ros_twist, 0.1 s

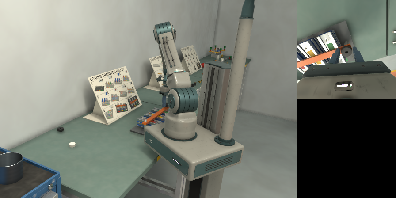R -194 -444 94, 0 1 -100, -97 -26 0, 42. Base. Camera 806 856 691, -52 -79 -33, -85 53 7

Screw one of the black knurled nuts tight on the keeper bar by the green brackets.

twist: {linear: {x: -0.001, y: 0.000, z: 0.006}, angular: {x: 0.01, y: -0.03, z: 2.15}}
gripper: {position: 0.042}
cmd_vel: {linear: {x: 0.000, y: 0.000}, angular: {z: 0.00}}
